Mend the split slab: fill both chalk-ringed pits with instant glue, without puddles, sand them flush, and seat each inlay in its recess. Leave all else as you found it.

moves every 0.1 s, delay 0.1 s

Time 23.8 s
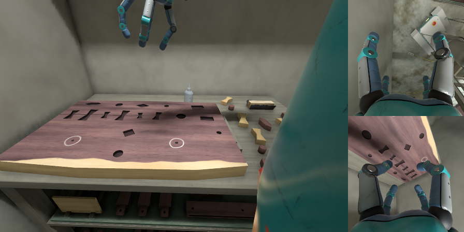C530 R482502345467594507406467493061t500459623i533500622m500533622r467500622e569466352 L414563230500600501561499579126t500573623i573500623m500427623r427500623e388489165 E448530

R514513516498517507500t500498500i510500501m500510501r490500501 L503542470
R514513517498517507500i510500501m500510501r490500501 L504542470
R514513517499517507500 L505541469e508515481
R514513516499518507500 L507541469
R514513516499518507500 L509541469
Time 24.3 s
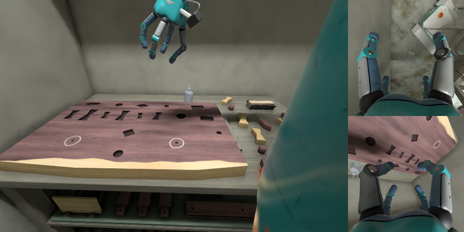C530 R490510355458589517414455525068t500459623i540500623m500540623r460500623e583462346 L415587214499600501561500579126t500573623i573500623m500427623r427500623e392500153 E448530

R513514516499517507500 L511540469
R513514517499517507500 L511539469
R514513517498518507500 L512539468
R514513517498518508500 L513538468
R513513517499517507500 L515538467
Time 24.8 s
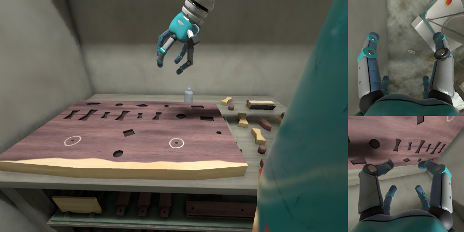C530 R496518365454584529434446553069t500458623i541500623m500541623r459500623e591456341 L421610196499600501561500579126t500573623i573500623m500427623r427500623e400510143 E448530

R513513517499517507500 L516537468
R513513517499518507500 L517536468
R513513516499518507500 L518536467
R513513516499518507500 L520536467
R513513517499518507500 L520535467e522518492
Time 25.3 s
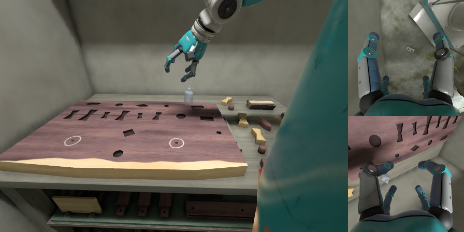C530 R503526375455579542463441572070t500458623i541500623m500541623r459500623e593454339 L430631179500600501561500579126t500573623i573500623m500427623r427500623e410521136 E448530

R513514517499517508500 L519535467
R512514517498517508500 L519535468e530521489
R512512516498517507500 L519534471e548524478
R512511516499517506500 L518532472e562524473
R512512516499517506500 L518531469e563522482
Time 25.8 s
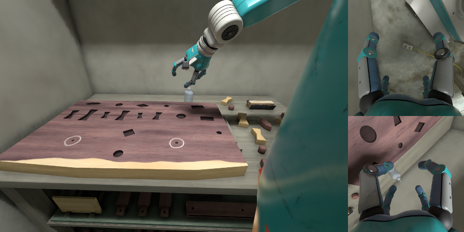C530 R510533384461575554497440580070t500458623i541500623m500541623r459500623e594459340 L441651162500600501561499579126t500573623i573500623m500427623r427500623e428533129 E448530

R512513516499517507500 L517531469e552519496
R512513517499517507500 L513524476e533514505
R512513518499518507500 L509515485
R512514518499518507500 L504507492
R511514517499517507500e499518502 L501502497
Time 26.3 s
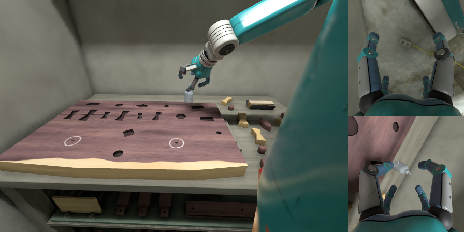C530 R517541394471572564531444577070t500458623i541500623m500541623r459500623e594468341 L448665149500600500561500579126t500573623i573500623m500427623r427500623e450541126 E448530

R509513516499516507500
R506513517499514506500
R502516517499508503500
R499516518500503501500
R499511512
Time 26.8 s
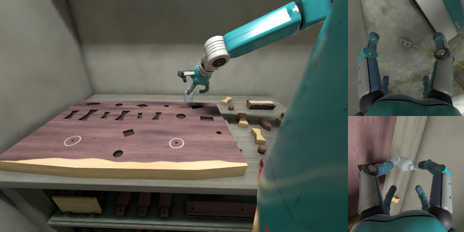C530 R521550404479571568553450568070t500458623i541500623m500541623r459500623e592479342 L448665149500600501561500579126t500573623i573500623m500427623r427500623e451542127 E448530

hold
hold
hold
hold
hold
hold
